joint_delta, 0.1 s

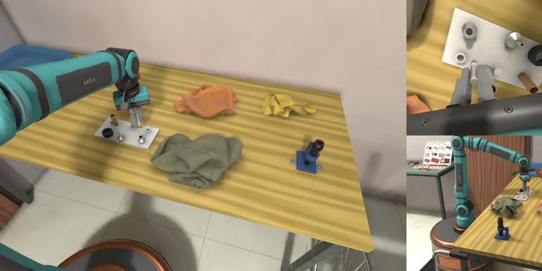R joints 6 -3 114 0 69 -29, 598 -61 78, 0 0 -100, -39 92 0, 11. Base. Camera 39 -353 653, 66 6 -75, 10 -100 1

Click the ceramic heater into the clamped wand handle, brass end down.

R519491466500543481489 B500500500
